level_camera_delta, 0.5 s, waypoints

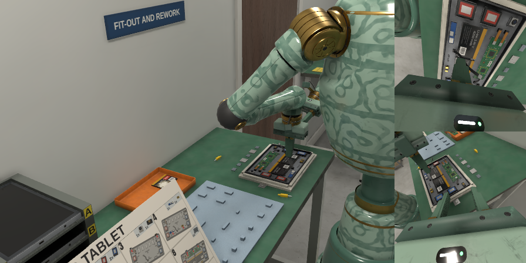R 366 612 1390, -71 51 -49, -57 0 82, 50. L 299 646 1193, -1 100 0, -84 -1 55, 0. Base. Camera 717, -2 41 91, 100 5 0

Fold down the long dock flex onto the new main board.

R500500500 L454527538500500500500 B500500500
